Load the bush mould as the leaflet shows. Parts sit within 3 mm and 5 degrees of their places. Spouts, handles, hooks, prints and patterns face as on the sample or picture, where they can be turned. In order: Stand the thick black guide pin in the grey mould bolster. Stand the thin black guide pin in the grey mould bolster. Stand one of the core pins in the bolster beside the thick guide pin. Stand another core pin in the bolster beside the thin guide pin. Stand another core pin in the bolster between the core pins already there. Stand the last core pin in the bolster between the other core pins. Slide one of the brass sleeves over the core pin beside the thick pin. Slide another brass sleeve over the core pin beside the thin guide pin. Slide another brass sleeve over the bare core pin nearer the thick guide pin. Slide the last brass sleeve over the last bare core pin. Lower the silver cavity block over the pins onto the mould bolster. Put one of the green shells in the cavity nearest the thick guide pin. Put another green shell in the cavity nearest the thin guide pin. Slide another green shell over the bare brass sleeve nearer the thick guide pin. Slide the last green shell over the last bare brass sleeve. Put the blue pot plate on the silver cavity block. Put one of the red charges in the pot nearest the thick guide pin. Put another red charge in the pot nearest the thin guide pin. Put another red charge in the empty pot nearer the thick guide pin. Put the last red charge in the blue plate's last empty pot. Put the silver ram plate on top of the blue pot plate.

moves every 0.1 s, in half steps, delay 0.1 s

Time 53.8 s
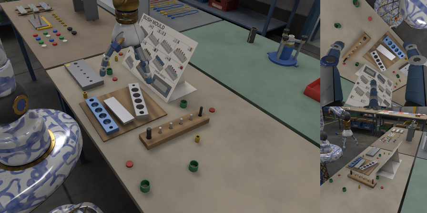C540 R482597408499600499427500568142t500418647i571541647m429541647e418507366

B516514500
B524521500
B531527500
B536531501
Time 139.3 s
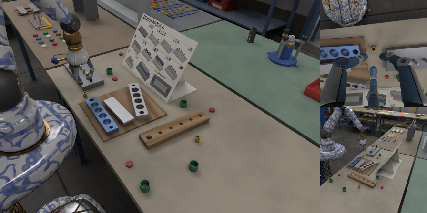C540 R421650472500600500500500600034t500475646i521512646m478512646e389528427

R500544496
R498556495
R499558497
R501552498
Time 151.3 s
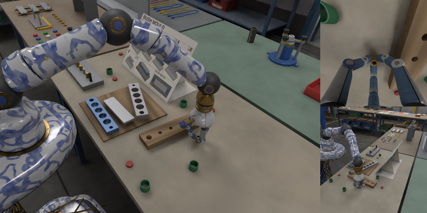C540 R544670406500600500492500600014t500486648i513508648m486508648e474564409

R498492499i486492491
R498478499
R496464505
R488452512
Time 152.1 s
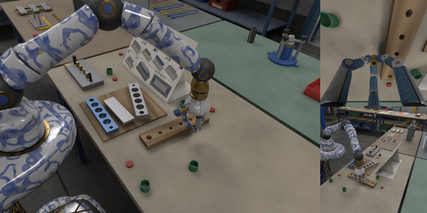C540 R537659412501600500492500600012t500487647i512507646m487507646e467553413

R416490568e440464542
R416492568e441466536
R415492566e441470531
R415492566501500503500e440474529
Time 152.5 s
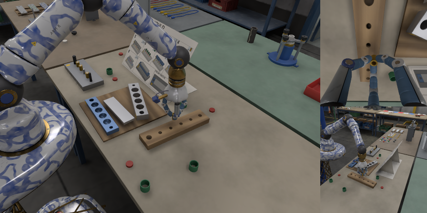C540 R521658425501600499492501600012t500487647i512507646m487507646e454544422

R416492568e440476527
R416492568e439478526
R416492568
R415490570
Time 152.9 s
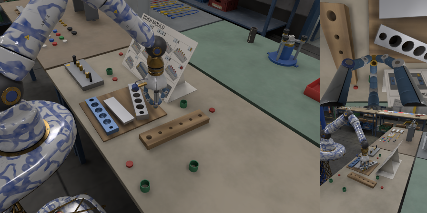C540 R500656442501600500492501600012t500487647i512507646m487507646e440539428

R414492567
R417492567
R414492567e438496519
R414492567e438498519
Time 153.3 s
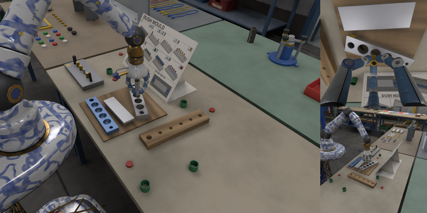C540 R481654457501600499492501600012t500487647i512507646m487507646e426536432

R415490570e441500516
R418490569e445502513
R415492566e446504512
R414492567e448508511
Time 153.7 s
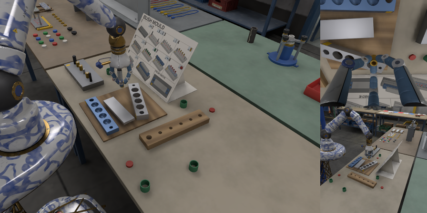C540 R462652472501600499492501600012t500487647i512507646m487507646e413536436

R416492568e450512511
R416492568e452514512
R414492567e455516511
R415492566e456520512
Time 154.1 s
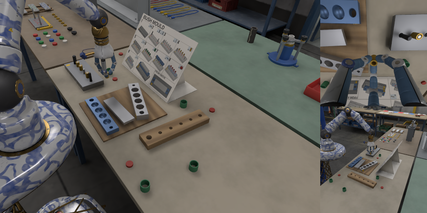C540 R446650486501600499492501600012t500487647i512507646m487507646e401538439

R415494566e458524513
R414498567e461530517
R420504564e467534517
R431508556e474534516
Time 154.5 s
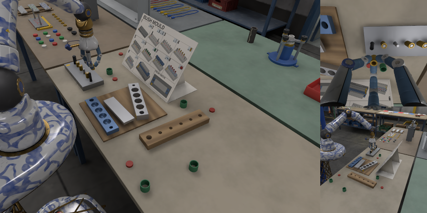C540 R427649501501600499492501600012t500487647i512507646m487507646e391544442

R449512542e482530514
R468516525e490524511
R485514513e495514506
Re498504504
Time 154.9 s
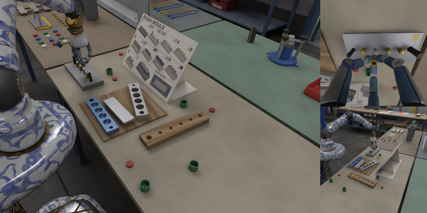C540 R413652512501600499492501600012t500487647i512507646m487507646e387551445

R500500500502500501500
hold
hold
R500510500t500512494i487492493
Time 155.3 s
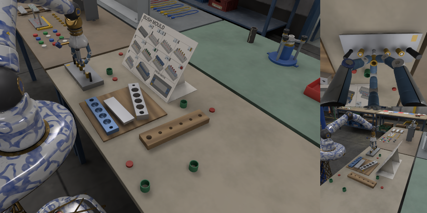C540 R412653513501600500492501600012t500487647i512507646m487507646e386551446

R500522500
R500526500
R501526498
R501526498
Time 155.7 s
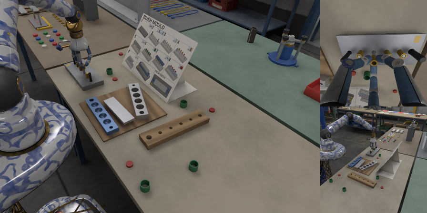C540 R412656513501600500492501600012t500487646i513507647m487508646e387553447

R500524500
R500522500
R500520500
R500512500
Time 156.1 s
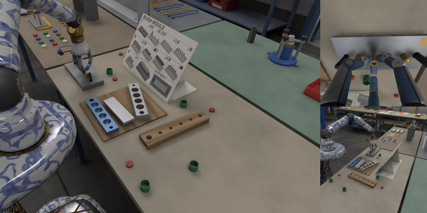C540 R412662513501600500492501600012t500487646i513507647m487508646e387556448

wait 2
R500500500t500508496i490494495m510494495
R500498500t500503499i496498499m503498499
R500496500t500499500i501500500m499500500
R500494500t500499500i501501500m499501500
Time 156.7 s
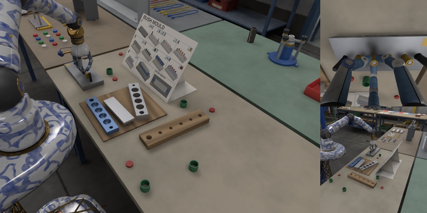C540 R412663513501600500492500600012t500487646i513507647m487508646e387557448

R500484500t500498499i501501499m499501499
R501470498t500498499i502501499m498501499
R504452495t500494500i505503500m495503500
R512444493500504500500t500489500i509505500m491505500e499472484
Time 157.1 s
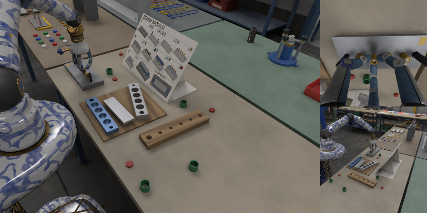C540 R412660513501600500492500600017t500484646i515508647m485509646e387555447

R532460480499514502500t500485500i512507500m487507500e504476487
R551480469499526502500t500483500i514509500m485509500
R563492461500532500500t500482500i516509500m483509500
R566500459500536500500t500482500i516510500m483509500
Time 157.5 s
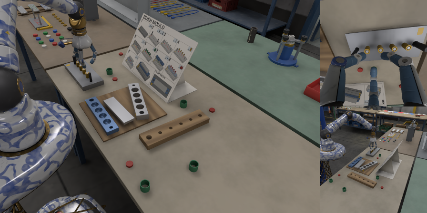C540 R419651509500600500503500600047t500468646i527515647m473516646e388548444

R569500458500538500500t500482500i516509500m483509500
R569500458498536499500t500483500i516509500m484510500
R567500457498536499500t500486500i513508499m487508500
R567502457499536502500i509505499m493504500e522496500
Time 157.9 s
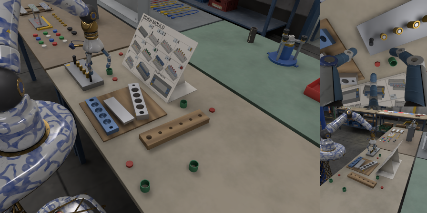C540 R434651499500600500530500595092t500445647i546526647m453527647e394545443

R570502456499536502500
R567504457500538500500i502501500
R567504457500538500500
R567504457500536500500
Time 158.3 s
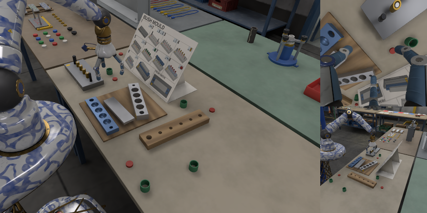C540 R449652490499600500556500583109t500437647i554531646m446531647e400544443

R569506458500536500500
R567506457498536499500e528510507
R567506457498536499500e528512507
R567506457500536500500e536510504
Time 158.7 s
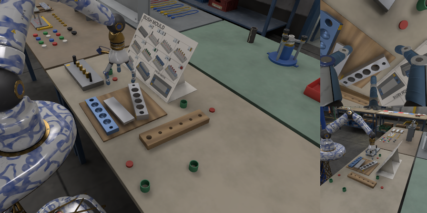C540 R464653480499600500577501564110t500437647i555532646m446531647e407545443

R567506457500536500500e539512503
R567506457501536498500e539514503
R566508461501534498500
R560510462500530500500
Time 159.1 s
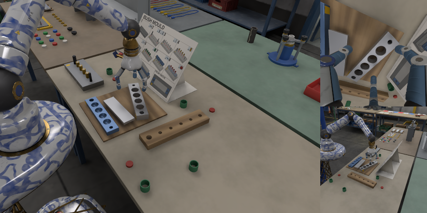C540 R479654470499600500592501539110t500437647i555532646m446531647e416547444

R543514472500520500500
R526516484500510500500
R510510494
hold
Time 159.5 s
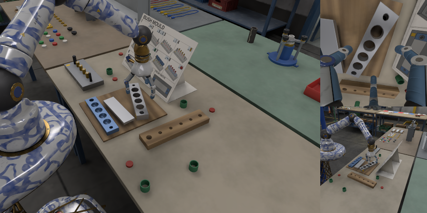C540 R488657464499600500597501524110t500437647i555532646m446531647e423550444

hold
hold
R498510499501500498500
R498524499
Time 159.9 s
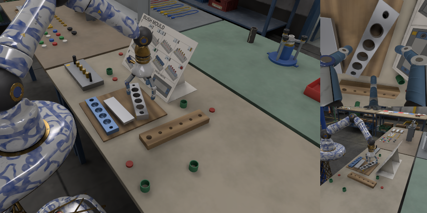C540 R489658464499600500597501524110t500437647i555532646m446531647e424551444

R498534499
R498538499499500497500
R498534499
R500524500500500500500
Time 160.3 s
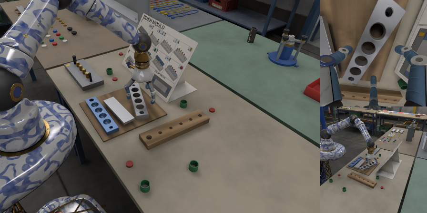C540 R488665464500600500597500524110t500437647i555532646m446531647e425554446

R500514500
R500504500
hold
hold
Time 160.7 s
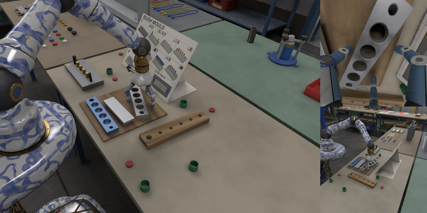C540 R488668464500600500597500524110t500437647i555532646m446531647e426556446

Rt500504500i497498500m502499500
Rt500506500i495497500m504498500
hold
Ri495497500m504498500
Ri495497500m504498500
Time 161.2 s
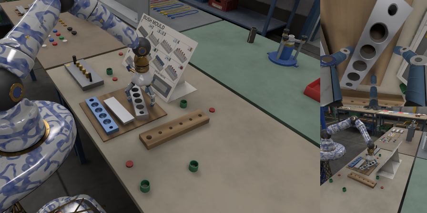C540 R488668464500600500597500524101t500442647i551529646m449530647e426556446

Rt500496500i495497500m504498500
Ri495497500m504497500
Rt500497500i495497500m504497500
Ri495498500m504497500
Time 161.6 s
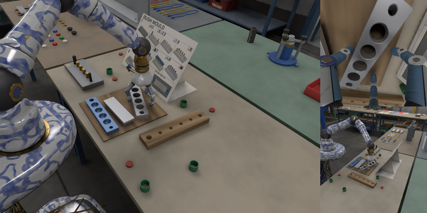C540 R488668464500600500597500524095t500440647i545526646m453527647e426556446

Ri495498500m504498500
Ri496497500m504498500
Ri496497500m504498500
Ri496497500m504498500
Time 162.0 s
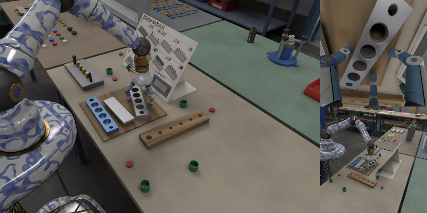C540 R488668464500600500597500524088t500439647i540523646m458524647e426556446

Ri496498500m504498500
Ri496498500m504498500
Ri496498500m504498500
Ri496498500m504497500
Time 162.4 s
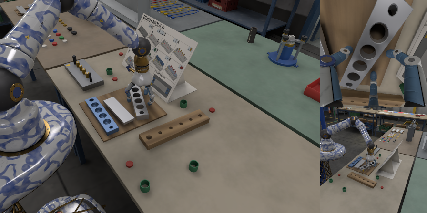C540 R488668464500600500597500524082t500439647i536521646m461522647e426556446

Ri496498500m504497500
Ri496498500m504497500
Ri496498500m505498500
Ri496498500m505498500
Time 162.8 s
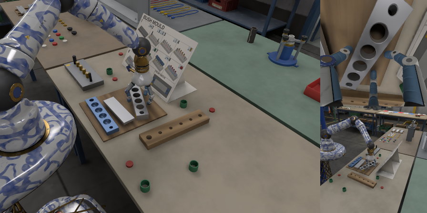C540 R488668464500600500597500524074t500439647i531518646m466519647e426556446

Ri496498500m505498500
Ri496497500m505497500
Ri496497500m504497500
Ri496497500m504497500
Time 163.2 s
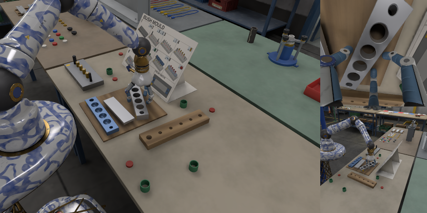C540 R488668464500600500597500524067t500439647i526515646m472516647e426556446

Ri496498500m505497500
Ri496498500
Ri496498500m505497500
Ri496498500m505497500
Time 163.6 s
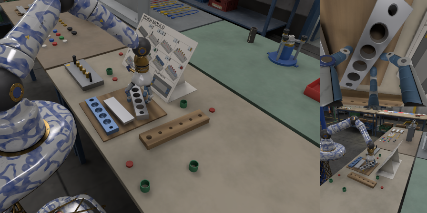C540 R488668464500600500597500524060t500439647i522513646m477513647e426556446

Ri496498500m505497500
Ri496498500m505497500
Ri496498500m505497500
Ri496497500m505497500
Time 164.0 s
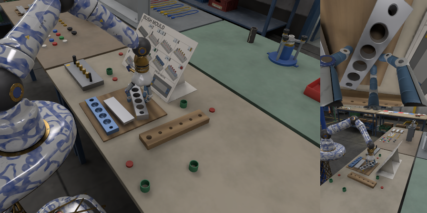C540 R488668464500600500597500524052t500439647i518510647m482510647e426556446

Ri496497500m505497500
Ri496497500m506497499
Ri500500499m506496499
Ri501500499m506496499
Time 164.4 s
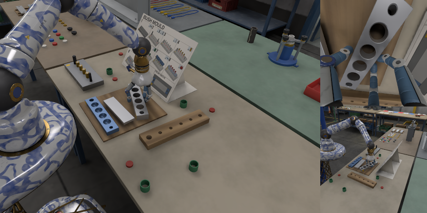C540 R488668464501600500597499524045t500439647i513508647m488508648e426556446

R498500499m505496499
Rm506495499
Rt500508500i497498498m505495496
Rt500522499i482490490m519487486
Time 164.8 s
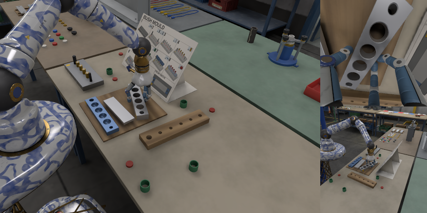C540 R488668464501600500597499524043t500439647i514508646m492507648e426556446

Rt500536495i469482476m532479470
Rt500545488i465478464m536474457
Ri468478467m535475458
R500496500t500545487i468478466m533475461
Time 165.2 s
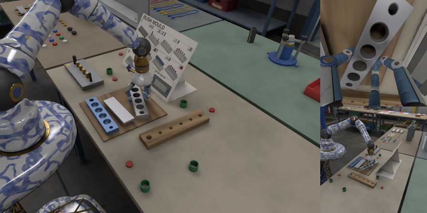C540 R488669464500600500597500524031t500445646i506507643m499506644e426556446

R500486500t500544487m534475459
R500472500t500543488i467478466e488488497
R500450500e484476492
R497432501500498500500t500543488e482464487
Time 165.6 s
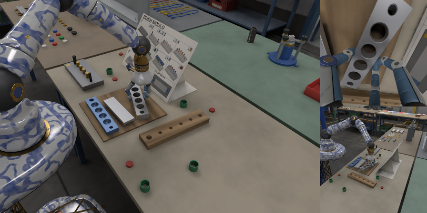C540 R488667464501600500597499524031t500446646i506508643m499507645e425555446

R485438504499488502500t500537488i466478465m535475458e480464486
R478460509499476502500t500515494i461489468m535491465e479472488
R474474512499470502500t500489507i504514508m498512506
R483488507500480500500t500492507i500512507m499512506
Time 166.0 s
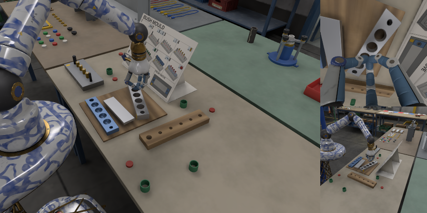C540 R486655465501600500594499533012t500479640i505491639m498490641e420548443

R494498504500492500500t500496505i498510505
Rt500502502
Rt500505500i496500500
Rt500506500
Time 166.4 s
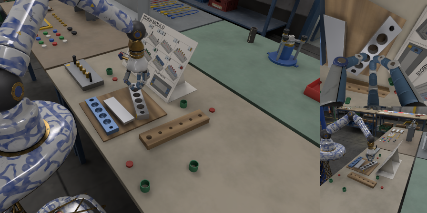C540 R483653466501600500591499542010t500474647i507502648m494501648e419546442

Rt500506500
Rt500505500
R500498500t500505500
Rt500505500
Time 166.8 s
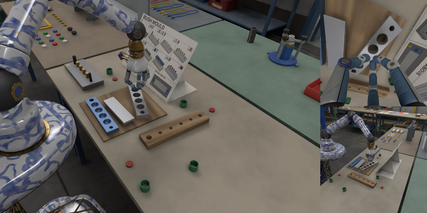C540 R483653466500600500591499542006t500481647i507502648m494502648e419546443

Rt500505500
R500500500t500505500i503503499m497504499
Rt500497500i508506499m491507499
Rt500490500i513509499m487509499
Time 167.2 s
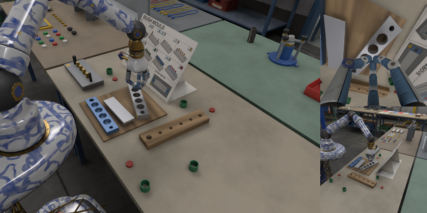C540 R483653466501600500591499542003t500487647i507503648m493502648e419546442

Rt500485500i516510500m484510500
Rt500483500i517510500m483510500
Rt500483500i517510500m483510500
Rt500483500i517510500m484510500
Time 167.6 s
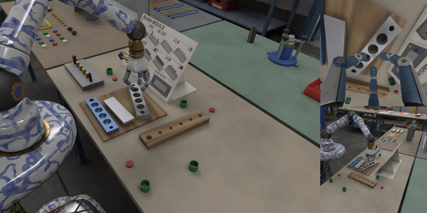C540 R483653466501600500591499542044t500469647i525515647m475514647e419546442

Rt500483500i516509500m484510500
Rt500482500i516509500m484509500
Rt500482500i516509500m484509500
Rt500487500i512507500m488507500
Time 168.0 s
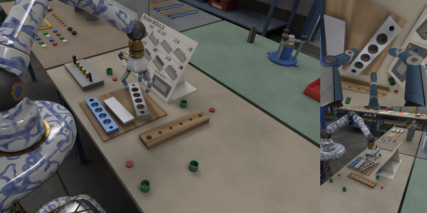C540 R483653466501600500591499542083t500450647i542524647m458525647e419546442

hold
hold
hold
hold
R505504498500508500500
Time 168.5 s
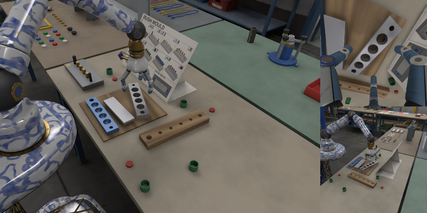C540 R483653466501600500591499542109t500437647i554531647m446531647e419546442

R512510494500516500500
R514514494500520500500
R517514493499522502500
R517514493499516502500
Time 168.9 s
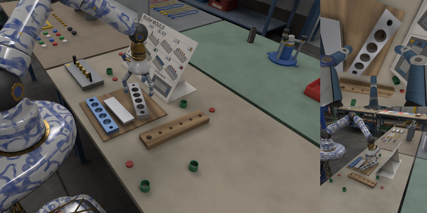C540 R486656465500600500595500530109t500437647i554531647m446531647e420548443

R516512494
R509508495
hold
hold
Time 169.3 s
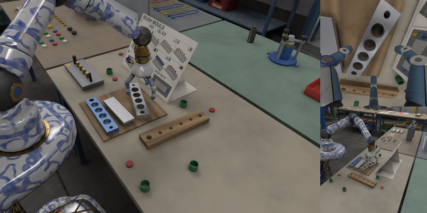C540 R488658464500600500597501526109t500437647i554531647m446531647e423551444

hold
R500510500503500499500
R501524503
R501536503
R499540502
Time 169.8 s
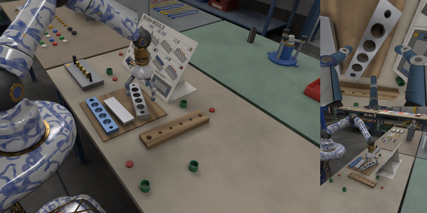C540 R488660464500600501597500526109t500437647i554531647m446531647e424552445

R500536500
R500526500
R500514500
hold
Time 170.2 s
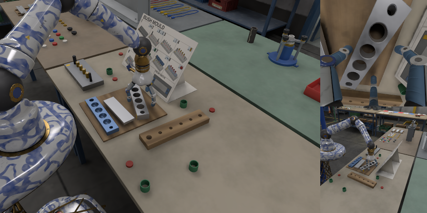C540 R489668464500600501597500526109t500437647i554531647m446531647e426556446

hold
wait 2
Rt500507500i497498500m503498500
hold
Ri497498500
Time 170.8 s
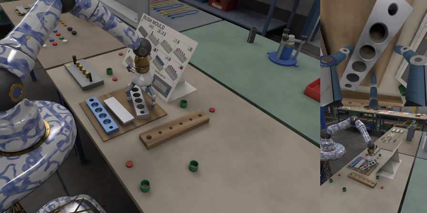C540 R489669464500600501597500526105t500441647i553530647m447531647e427556446

Rt500497500i496498500m503498500
Rm503498500
Ri496498500m503498500
Ri496498500m503498500
Ri496498500m504498500
Ri496498500
Ri496498500m504498500
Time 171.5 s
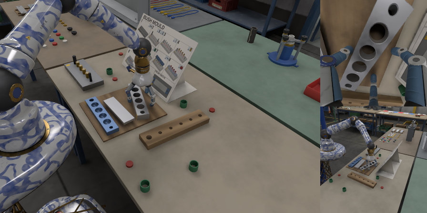C540 R489669464500600501597500526098t500439647i547527647m452528647e427556446

Ri496498500m504498500
Ri496497500m504498500
Ri496497500m504498500
Ri496497500m504497500
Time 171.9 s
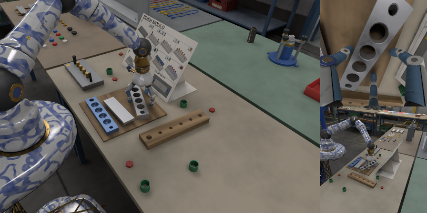C540 R489669464500600501597500526090t500439647i542524647m457525647e427556446

Ri496498500m504497500
Ri495498500m504497500
Ri495497500m505497500
Ri495497500m505497500
